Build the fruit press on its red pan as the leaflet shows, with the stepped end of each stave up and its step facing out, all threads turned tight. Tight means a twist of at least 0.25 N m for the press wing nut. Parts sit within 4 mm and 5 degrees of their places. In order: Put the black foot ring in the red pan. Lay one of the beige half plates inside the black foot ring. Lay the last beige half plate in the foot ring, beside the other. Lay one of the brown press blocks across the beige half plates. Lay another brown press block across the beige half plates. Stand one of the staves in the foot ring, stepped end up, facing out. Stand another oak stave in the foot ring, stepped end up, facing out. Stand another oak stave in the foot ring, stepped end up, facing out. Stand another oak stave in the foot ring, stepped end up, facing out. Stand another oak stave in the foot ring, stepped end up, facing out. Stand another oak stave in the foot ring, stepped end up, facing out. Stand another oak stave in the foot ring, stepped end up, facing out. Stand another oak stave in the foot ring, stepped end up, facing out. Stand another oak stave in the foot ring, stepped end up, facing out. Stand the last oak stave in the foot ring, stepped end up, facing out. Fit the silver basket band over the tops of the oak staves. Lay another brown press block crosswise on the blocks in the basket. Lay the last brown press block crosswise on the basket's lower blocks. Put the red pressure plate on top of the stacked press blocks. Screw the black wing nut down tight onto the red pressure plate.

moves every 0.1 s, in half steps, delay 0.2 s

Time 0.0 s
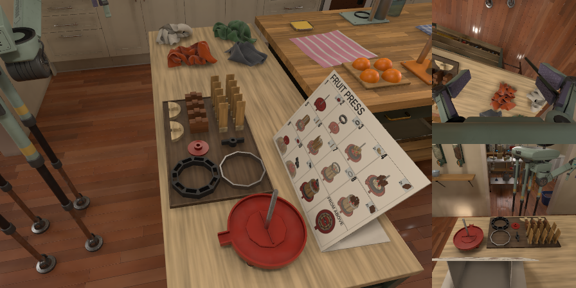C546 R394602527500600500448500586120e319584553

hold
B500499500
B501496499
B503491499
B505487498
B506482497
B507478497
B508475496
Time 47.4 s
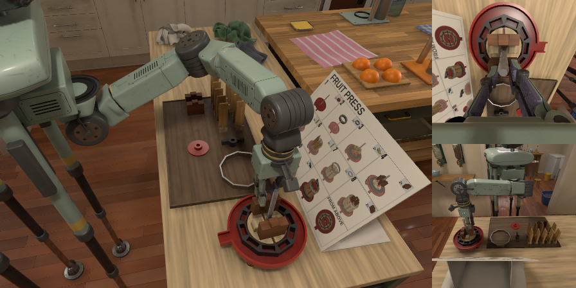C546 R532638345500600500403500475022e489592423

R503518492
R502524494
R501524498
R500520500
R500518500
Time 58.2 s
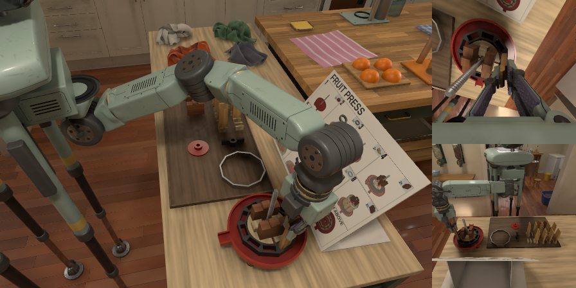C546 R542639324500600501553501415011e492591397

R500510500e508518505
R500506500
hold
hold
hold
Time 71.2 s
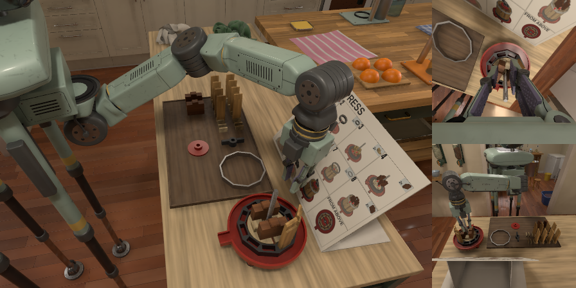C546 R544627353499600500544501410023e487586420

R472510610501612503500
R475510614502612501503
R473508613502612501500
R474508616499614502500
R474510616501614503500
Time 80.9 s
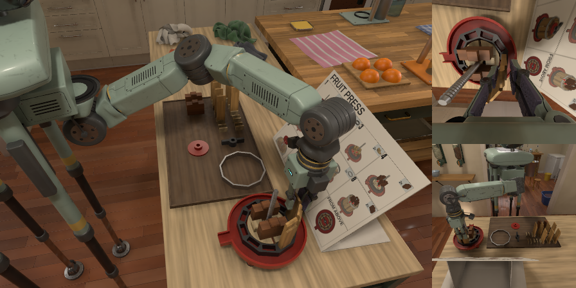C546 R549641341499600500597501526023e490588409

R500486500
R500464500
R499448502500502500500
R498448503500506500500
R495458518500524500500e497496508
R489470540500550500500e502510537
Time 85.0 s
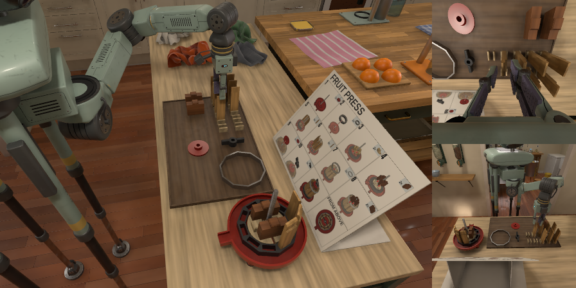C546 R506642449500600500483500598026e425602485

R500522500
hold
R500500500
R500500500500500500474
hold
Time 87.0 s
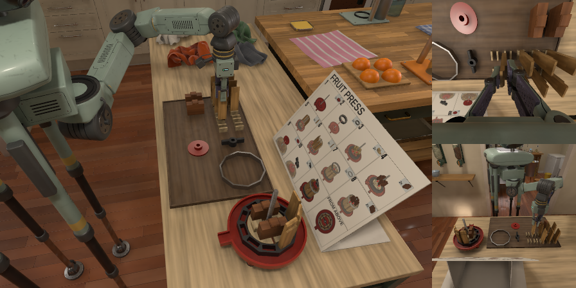C546 R510639440500600500490500600011e431600483

R550486380494532498500e590486460
R548488379492530497500e588490454
R551488376490532496500e590494448
R552490374489532498500
R550488377489532498500
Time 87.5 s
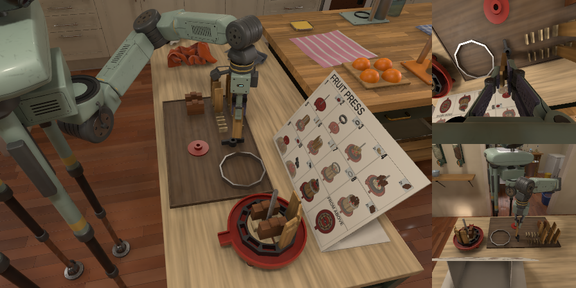C546 R523636408500600495519505598011e455597471

R548488376489532498500
R551488376491532499500
R551490376493532500500
R551490376494532498500
R547492381495530497500
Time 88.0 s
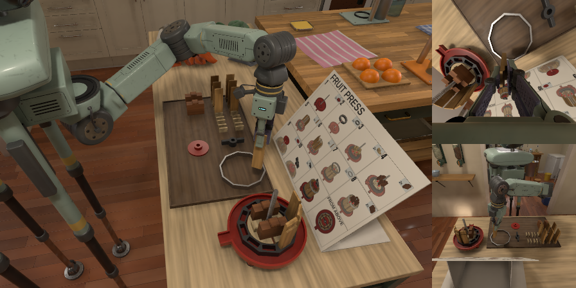C546 R535633378497599488544512589011e478598450

R544496390497528498500
R535500415498522499500
R526504441498516499500
R514502471
R505500492499502497500
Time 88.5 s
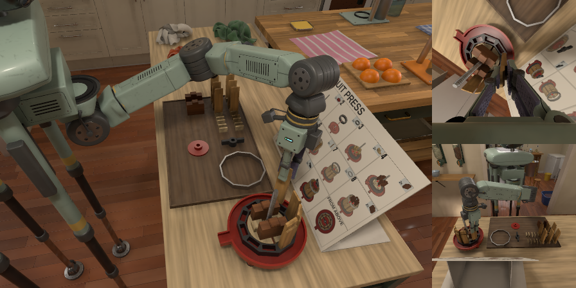C546 R545632352494599487564514576011e491599426

R501500503
hold
hold
R501506503499498502500
R501512503
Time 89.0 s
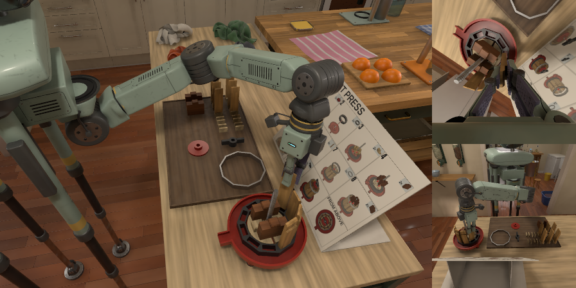C546 R545632352495599486564513576011e491599425

R501514503
R501510503
R501506503
R500506504
R498506503503500499500
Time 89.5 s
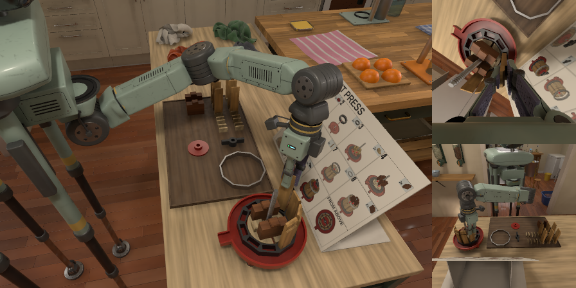C546 R545635353495599486563514576011e492600427

R499506502506500499500
R498506496509500496500e499484487
R496508491514500497500
R494510487515500495500
R496512488515500495500
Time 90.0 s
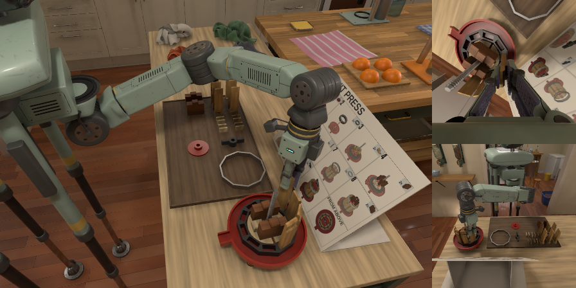C546 R544637352497600493563508577011e491599425

R496514491509500496500
R497514493506498499500
R499512497
R501510498
R500506500
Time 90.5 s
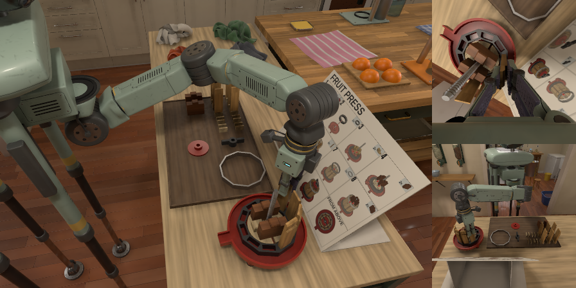C546 R544640350499600499563501578011e492598421

hold
hold
hold
R500502500500500500512
hold
hold
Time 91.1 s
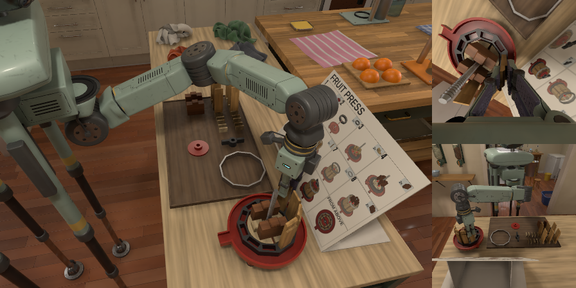C546 R544641350499600499563501578013e492598422

hold
hold
hold
R498488499
R498466499
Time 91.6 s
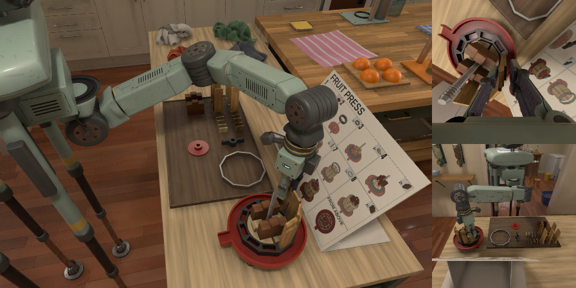C546 R544641350499600499563501578023e492598422

R500450500
R501448503
R494458517500496500500
R487468539500490500500
R480482568500484500500
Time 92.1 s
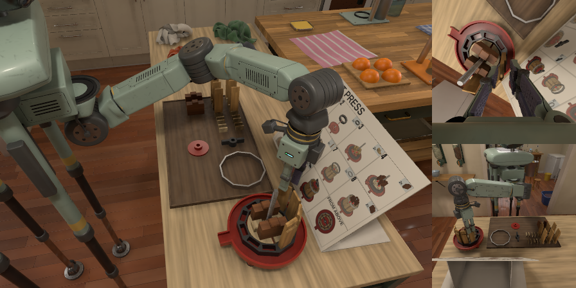C546 R543630351499600499562501578023e491593420

R475490598500480500500
R473498618502476501500
R473504620502474501500
R473508620502474501503
R473510625502472501503e435502591
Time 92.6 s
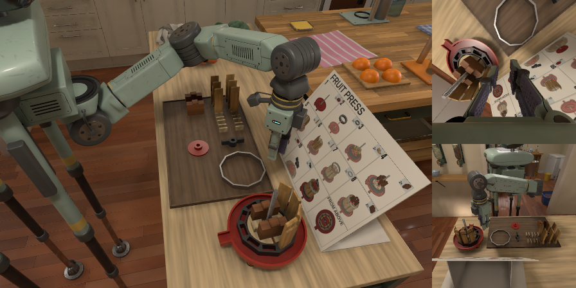C546 R536628379500600499544500590023e481592442

R474510623499472502500e433502583
R474510623499474502500
R474510623502474501500
R475510621502474501500
R474510623502472501500
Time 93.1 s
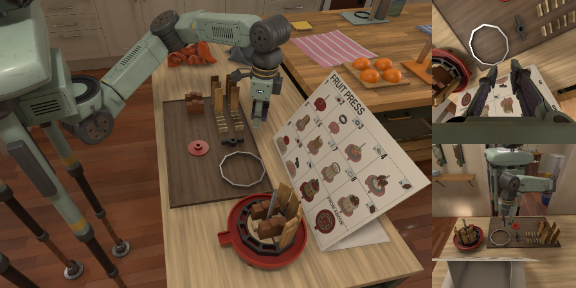C546 R530630408500600499524501597026e463593464

R474510623502472501500
R475508621502474501500
R475508621502474501500e431506537
R475510621502474501500
R477508611500476500500
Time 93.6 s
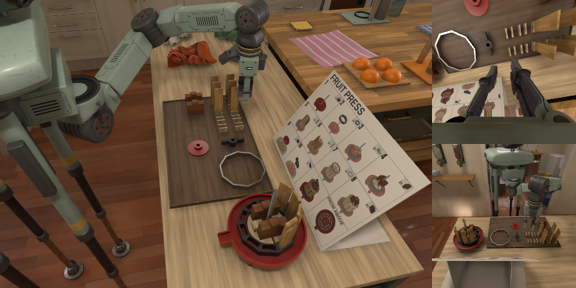C546 R523633440500600500499500600026e444597477

R479508596500480500500
R484506570502484501500
R491504540
R498500515502496501500
hold
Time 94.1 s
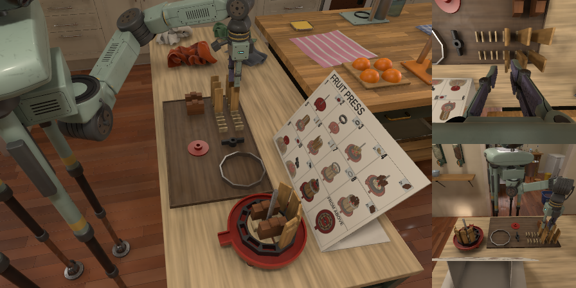C546 R518635462500600500483500599026e434599482

R500500500
hold
R503510499
R506526499
R506542499
R503548499
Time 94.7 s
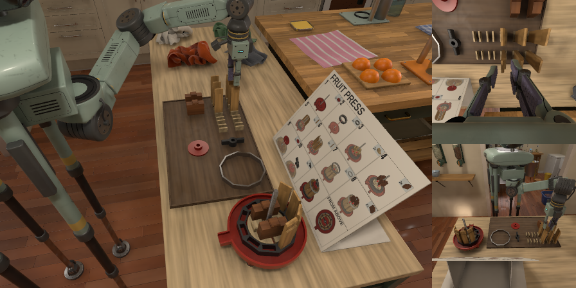C546 R519636462499600500482500598026e434600482

R500544500501502498500
R500540500
R498530499
R500514500
hold
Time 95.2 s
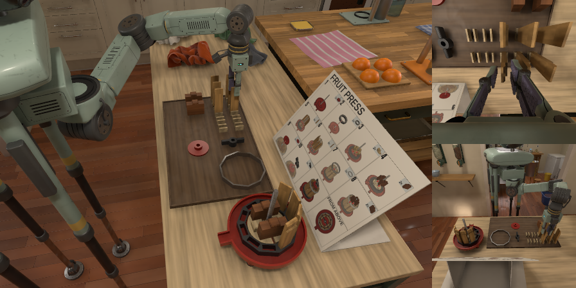C546 R519648462500600501483500599026e434605484

hold
R500500500500500500474
hold
hold
hold
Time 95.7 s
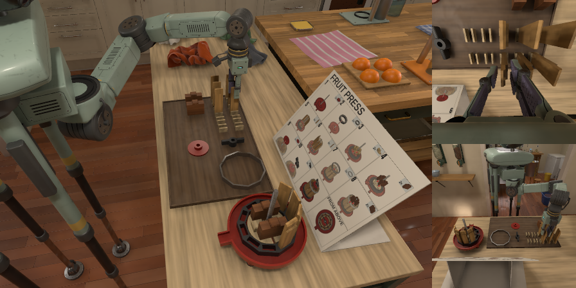C546 R519648462500600501483500599020e433606484

hold
hold
hold
hold
hold
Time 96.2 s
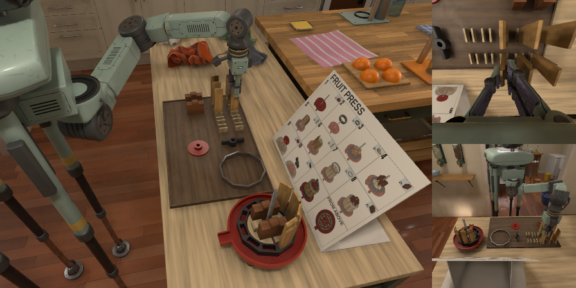C546 R519648462500600501483500599011e433606484

hold
R500482500
R499464497
R502460489
R503470476
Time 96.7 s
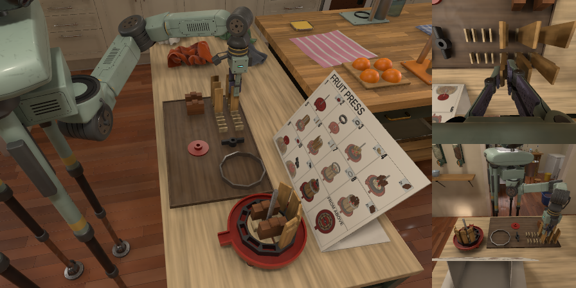C546 R519644462500600501483499599011e434604483

R507478448497504501500
R511484419498506499500
R516486396498506499500e540480478
R519488381497506498500e548478473
R517488376494508498500
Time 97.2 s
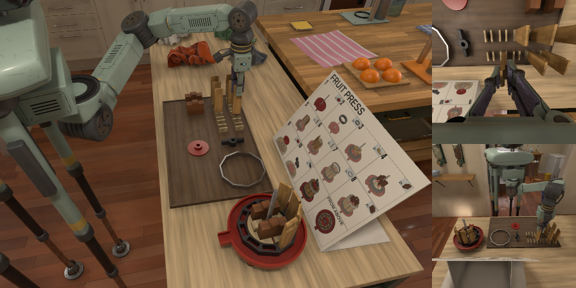C546 R522638443501600499487501599011e440600480

R518488379492508497500
R518490379492508497500
R517490376490508496500
R517490376490508496500
R518488379492508497500
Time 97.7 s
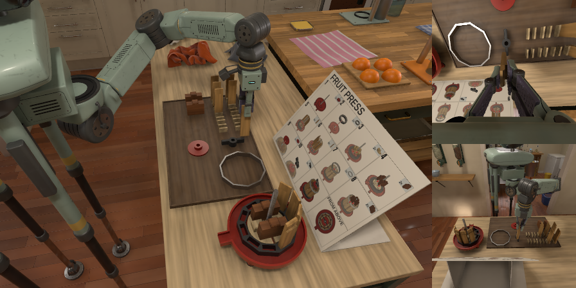C546 R526636411503600493494507600011e455596471

R519490377493508496500e559484445
R517490380493508496500
R517490380492508497500
R517490376494508498500e568506427
R517494383497506498500e569520425
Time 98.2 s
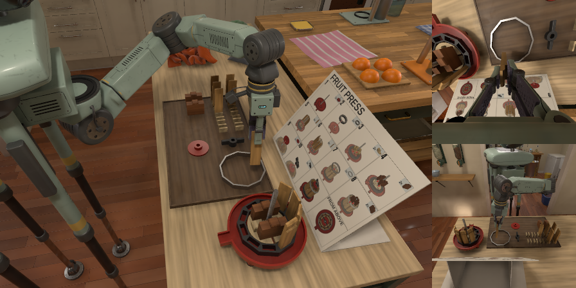C546 R531633381504599488501512599011e471593456

R515496394498506499500
R512498422498506499500
R507500445
R504500472
hold
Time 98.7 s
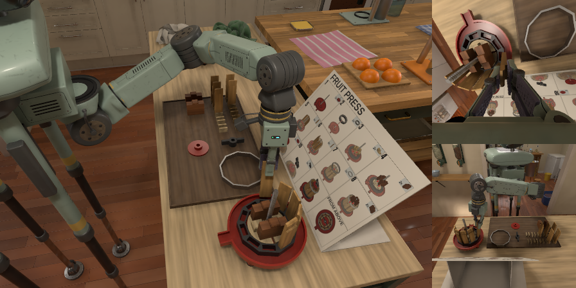C546 R534632357504599486506513599011e484595439

hold
hold
hold
R500508500
R502514501
R502514501501498498500
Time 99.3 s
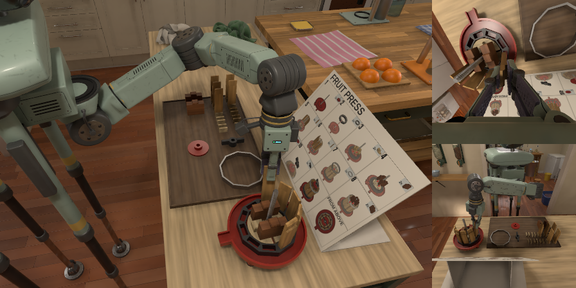C546 R534632356504599486506514599011e485595438

R500510500
R499506502500500500500
R498506503
R496506502502500501500
R497506501506500502500
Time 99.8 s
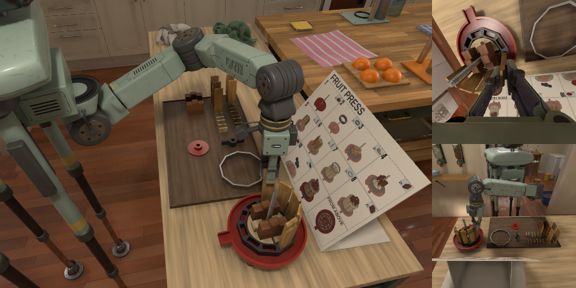C546 R534635356504599486506513599011e485596439

R502506494510500504500
R504510490514500504500
R503512488516500505500
R503512488514500504500
R504512490510500504500
